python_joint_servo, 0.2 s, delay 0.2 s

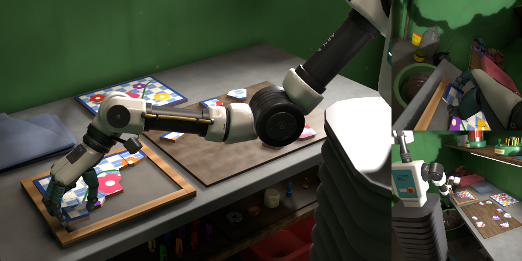R joints 34 -2 66 19 -63 -32, 627 -148 902, 8 5 -100, 87 49 9, 47, tips 15 16 124, 24 78 125, 7 78 125, -10 43 56, -22 41 51. Torso joints 454. Base. Camera 446 771 1599, -6 -87 -49, -100 8 -1
arm.servo_j([0.586, -0.041, 1.157, 0.334, -1.094, -0.553])
arm.gripper.move(0.047)
arm.move_thumb(0.015, 0.016, 0.124)
arm.move_index(0.024, 0.078, 0.125)
arm.move_middle(0.007, 0.078, 0.125)
arm.move_ring(-0.010, 0.043, 0.056)
arm.move_little(-0.022, 0.041, 0.051)
torso.move(0.454)
base.move(0.000, 0.000, 0.000)

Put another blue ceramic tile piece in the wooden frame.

arm.servo_j([0.585, -0.038, 1.158, 0.338, -1.093, -0.555])
arm.gripper.move(0.032)
arm.move_thumb(0.016, 0.024, 0.124)
arm.move_index(0.024, 0.073, 0.124)
arm.move_middle(0.006, 0.074, 0.124)
arm.move_little(-0.021, 0.040, 0.052)
